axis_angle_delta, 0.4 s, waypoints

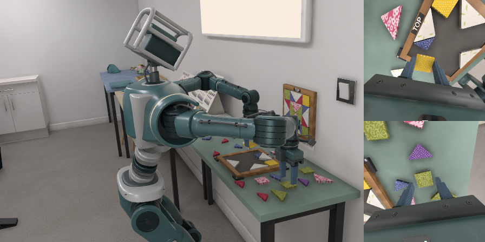R 440 -262 38, 0 0 -100, 3 -100 0, 54. L 448 41 72, 0 0 -100, -96 -30 0, 43. Base. Camera -208 -1240 628, 25 92 -29, 96 -28 -8

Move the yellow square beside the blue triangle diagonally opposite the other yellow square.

right position: 0.0 0.0 0.0
left position: -6.0 0.2 -0.7; rotation: 0.00 -0.01 1.00 41.7; gripper: 3.4
base: 0.0 0.0 0.0
